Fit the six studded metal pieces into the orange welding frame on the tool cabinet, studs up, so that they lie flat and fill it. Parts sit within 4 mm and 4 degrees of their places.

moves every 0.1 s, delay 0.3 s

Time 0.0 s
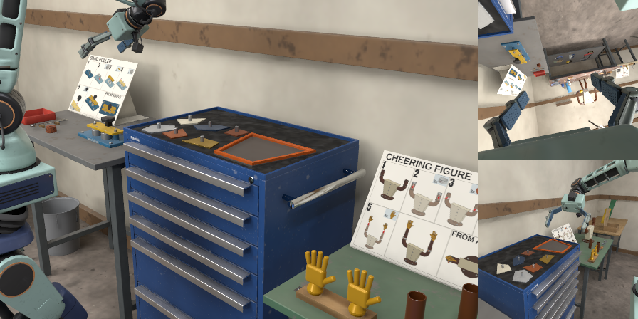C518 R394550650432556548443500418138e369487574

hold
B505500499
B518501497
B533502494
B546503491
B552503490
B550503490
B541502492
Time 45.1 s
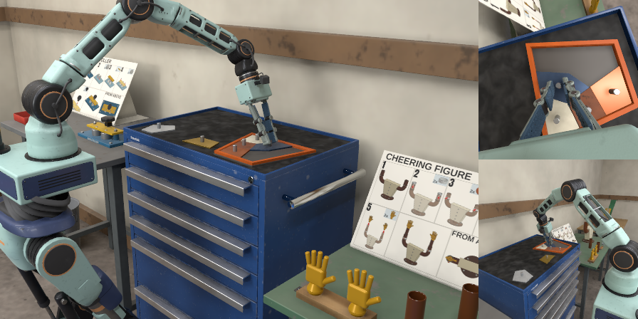C518 R523614638532590469430500428022e426515630

R480482505500495500510
R471487508500492501500
R462493510500490501500
R454497513501488501500
R449500514501486501500
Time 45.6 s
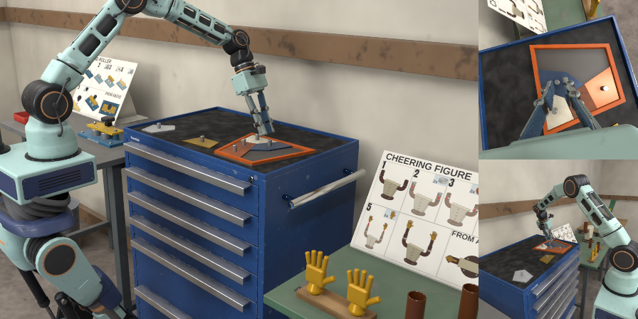C518 R517605639534590471435500424025e417507627

R448500514500486501500
R449500514500486502500
R449500514500486502500
R453501512500488502500
R460503511500490502500
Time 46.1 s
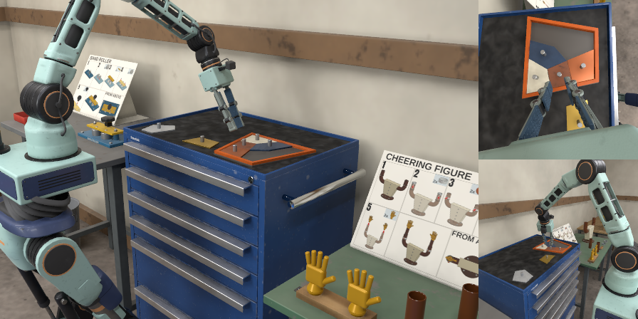C518 R491604647539590481455500411032e398494619

R471504508500492502500
R482504505500495501500
R490503503500497501500
R495503502
R498503501
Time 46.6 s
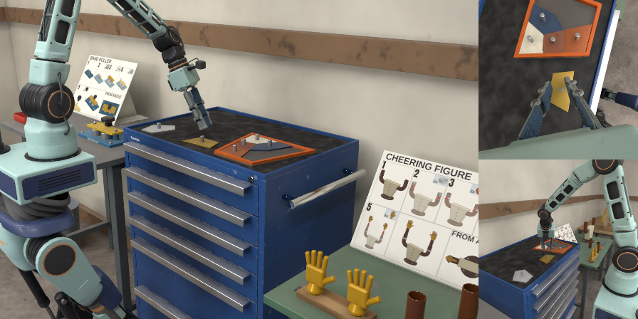C518 R470605652540591489473500404032e389490613

hold
hold
hold
hold
hold
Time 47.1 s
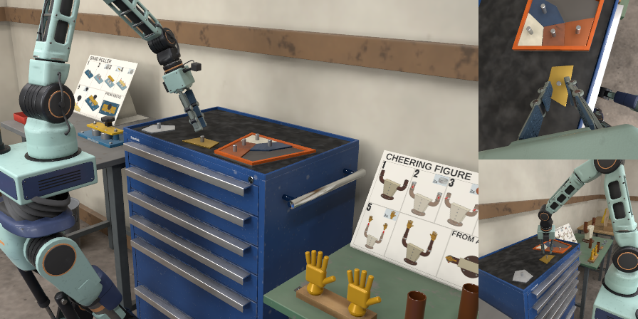C518 R467607653540591490476500403032e388489613

R502509500
R503518500501500500500
R503519499
R502514499
R501508499
R501504500500500500468
R500502500
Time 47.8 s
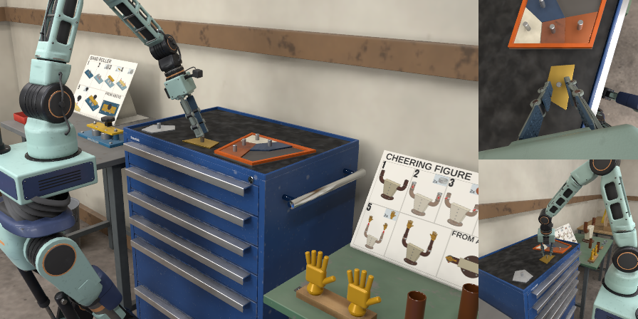C518 R468612653540591491476500403032e390491616

hold
R500501500
hold
hold
hold
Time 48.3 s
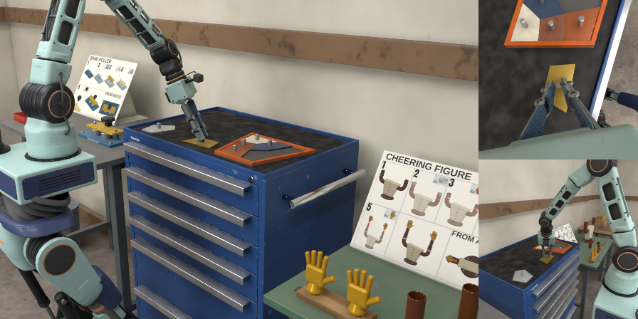C518 R469615653540591491476500403014e391492618

hold
R500494500
R501487500500499500500
R507479498500496500500
R514476494500493500500
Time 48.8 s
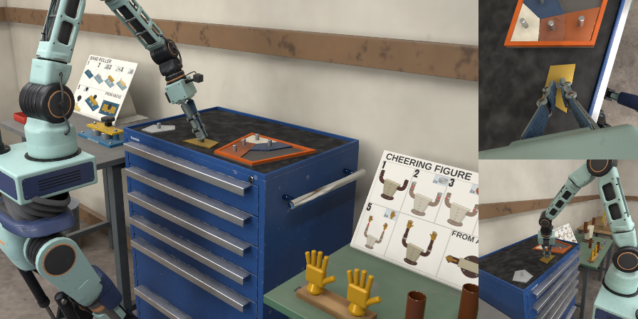C518 R469615653540591491476501403012e391492618

R524479489500488500500
R533485486500483500500
R542491482500478500500
R548495479500475500500
R551496477501473499500
